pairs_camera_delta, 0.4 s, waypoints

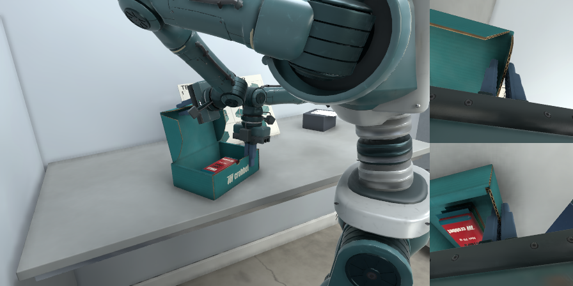R 112 62 932, -3 97 23, 77 16 -61, 3. L -98 -102 871, -70 12 70, -29 -95 -13, 13. Base. Camera 421, -7 -94 -33

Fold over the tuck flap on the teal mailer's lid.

R: position x=+0 y=+0 z=+0 rotation rx=+0.1 ry=+0.0 rz=-0.1 grip=-3 | L: position x=+4 y=+34 z=+9 rotation rx=-0.6 ry=+0.0 rz=-0.6 grip=+18 | base forward=+0 left=+0 turn_left=+0.0
